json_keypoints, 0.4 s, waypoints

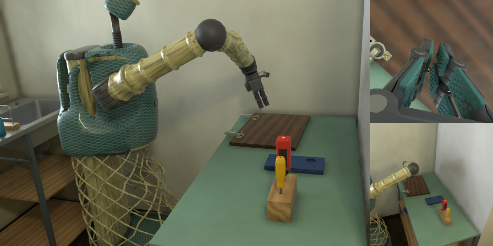R 707 150 133, 31 16 -94, 23 -97 -9, 8. Base. Camera 719 -1739 702, -21 92 -32, 98 18 -9
{"arm": {"points": [670.3, 131.1, 245.6, 703.6, 164.1, 134.2, 710.3, 136.5, 131.7]}, "base": [0.0, 0.0, 0.000]}

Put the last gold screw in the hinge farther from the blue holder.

{"arm": {"points": [670.6, 246.3, 218.4, 689.3, 268.0, 101.0, 696.7, 240.6, 100.6]}, "base": [0.1, 0.0, 0.000]}
